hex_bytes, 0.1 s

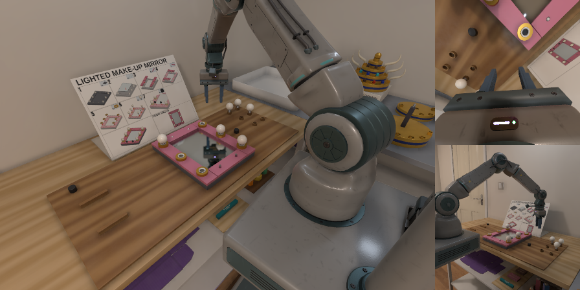R -15 413 892, -1 100 0, -100 -1 -4, 48. Base. Camera 534, 0 59 81, 100 0 0

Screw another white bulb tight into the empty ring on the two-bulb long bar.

77A7218078007FD5848F8800800800
